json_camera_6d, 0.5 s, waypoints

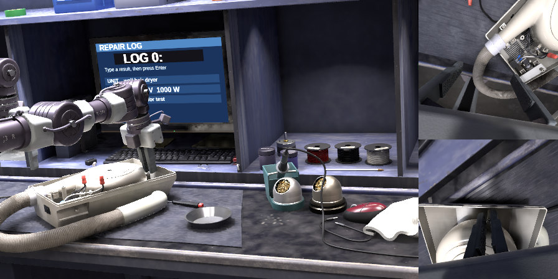R -156 90 1871, 19 91 36, 77 8 -63, 11. L -480 59 1720, 9 97 24, 92 1 -38, 104. Camera 1507, -10 -97 -24
{"right": {"position": [-0.156, 0.090, 1.871], "rotation": [0.606, -0.395, 0.690, 0.772, 0.083, -0.630], "gripper": 0.011}, "left": {"position": [-0.480, 0.059, 1.720], "rotation": [0.373, -0.258, 0.891, 0.923, 0.008, -0.384], "gripper": 0.104}}

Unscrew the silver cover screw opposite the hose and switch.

{"right": {"position": [-0.153, 0.091, 1.865], "rotation": [0.938, -0.343, 0.043, 0.133, 0.243, -0.961], "gripper": 0.011}, "left": {"position": [-0.480, 0.059, 1.720], "rotation": [0.373, -0.259, 0.891, 0.923, 0.007, -0.384], "gripper": 0.104}}
